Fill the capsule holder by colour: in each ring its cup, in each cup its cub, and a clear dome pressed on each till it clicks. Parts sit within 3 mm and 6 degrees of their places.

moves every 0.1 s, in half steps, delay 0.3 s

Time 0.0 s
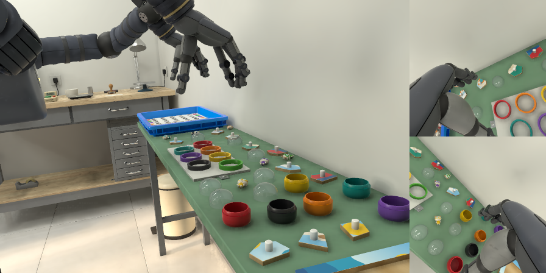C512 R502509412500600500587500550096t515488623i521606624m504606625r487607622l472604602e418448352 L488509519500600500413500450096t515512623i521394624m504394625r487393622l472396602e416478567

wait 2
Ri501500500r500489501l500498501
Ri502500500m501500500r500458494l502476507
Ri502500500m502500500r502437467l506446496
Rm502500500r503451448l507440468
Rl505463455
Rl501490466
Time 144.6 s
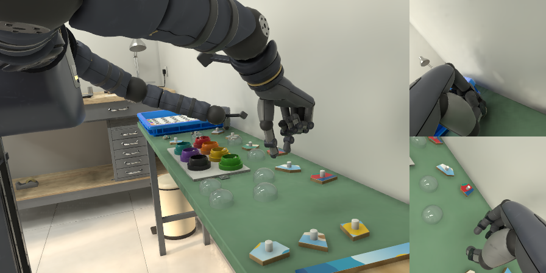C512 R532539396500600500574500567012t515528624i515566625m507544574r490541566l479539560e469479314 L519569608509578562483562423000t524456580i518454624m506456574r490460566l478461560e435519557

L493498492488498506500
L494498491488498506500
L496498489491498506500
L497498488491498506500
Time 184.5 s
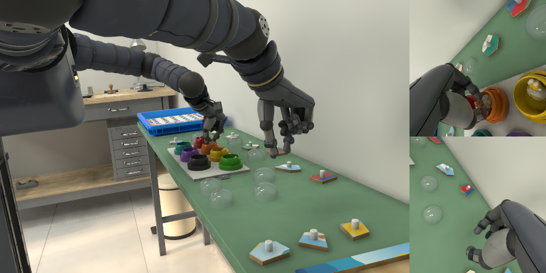C512 R532539396500600500574500567012t515528624i515566625m507544574r490541566l479539560e469479314 L501560512476593529423500436005t516468625i516438626m507456568r490459560l478459554e454499551

hold
hold
Lt500504500
L500496500i500497500
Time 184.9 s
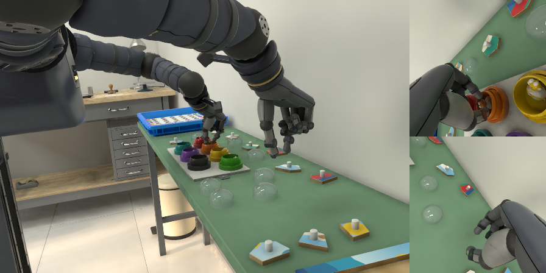C512 R532539396500600500574500567012t515528624i515566625m507544574r490541566l479539560e469479314 L501560512476593529423500436008t516470624i516436625m507456568r490459560l478459554e454500551

L500490500e503484502
L500488500t500504501e503482502
L500492500t500501500i500501500m500500502r500500502l500500501e502490501
Lt500499500i499501500m500500504l500500502e500498500
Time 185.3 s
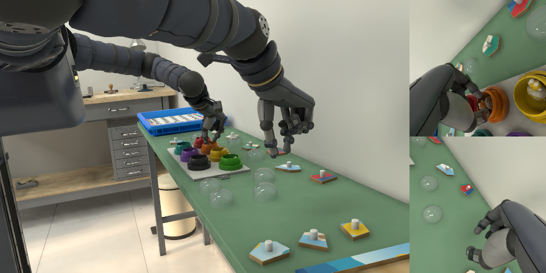C512 R532539396500600500574500567012t515528624i515566625m507544574r490541566l479539560e469479314 L501559512476593529423500436012t516472624i516434625m507457568r490459560l478459554e454498551

Li499501500m500500502
Lm500500502r500500502l500500502
L500496500498502499500m500500502r500500502
L500492497r500500502l500500502e503486500
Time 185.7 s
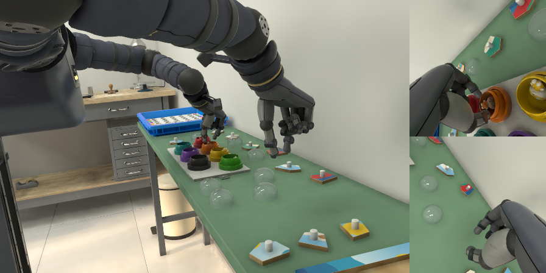C512 R532539396500600500574500567012t515528624i515566625m507544574r490541566l479539560e469479314 L501558512476593529423500436012t516473624i515434625m507457570r490459562l478459556e454497551

L502482491498502493500m499500502r500500502l501500501e505470504
L504474481492504487500m499500502r500500502e503472502
L507468475489506482500t499499500l501501501e494478511
L508466473488508479500r500501501
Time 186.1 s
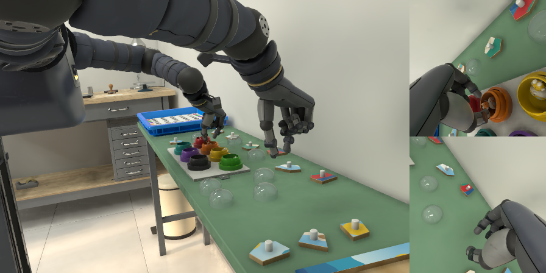C512 R532539396500600500574500567012t515528624i515566625m507544574r490541566l479539560e469479314 L501557512478594528423501437012t516473624i515434625m506457572r490459564l478460558e455494552

L505472476489508482500r500501501
L505482484491506488500l500501501
L504490491496504492500
L501496496
